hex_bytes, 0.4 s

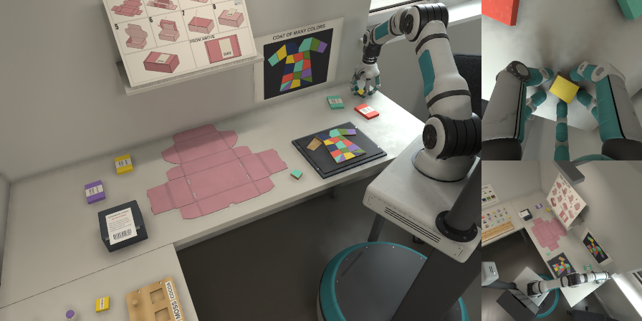R 514 873 1368, 0 100 0, 7 0 100, 48, tips 0 -32 147, 31 -10 146, 19 26 146, -19 26 147, -31 -10 147. Base. Camera 1688, -4 68 73, 100 6 0

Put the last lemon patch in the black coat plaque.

800800800800800800C978008588007BA8158017CE7B98018327B9801851811801800800800
